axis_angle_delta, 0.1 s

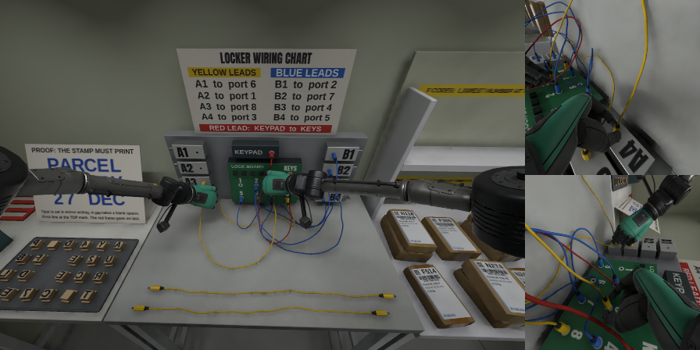R 644 -37 119, 75 -3 -66, 4 100 1, 11, tips 15 28 124, 15 64 125, 6 44 74, -10 40 66, -22 39 59. L 649 210 64, 77 22 -60, 3 93 38, 1, tips 15 -36 125, 16 -58 126, 6 -46 63, -10 -43 56, -22 -42 51. Base. Head 0 36. Camera 111 0 610, 78 0 -63, 0 -100 0

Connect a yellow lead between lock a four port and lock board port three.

right position: -0.3 0.1 -0.3; rotation: 0.03 0.00 1.00 0.8; gripper: 1.1; thumb: 0.0 -0.1 0.0; index: -0.1 0.1 0.1; middle: 0.0 0.0 0.0; ring: 0.0 0.0 0.0; little: 0.1 0.0 -0.1
left position: -0.1 0.0 0.0; rotation: -0.13 0.97 -0.23 0.1; gripper: 0.0; thumb: 0.1 -1.5 -0.5; index: 0.2 1.5 -0.5; ring: 0.0 0.0 0.0; little: 0.0 0.0 0.0
base: 0.0 0.0 0.0
head: 0.1 0.0
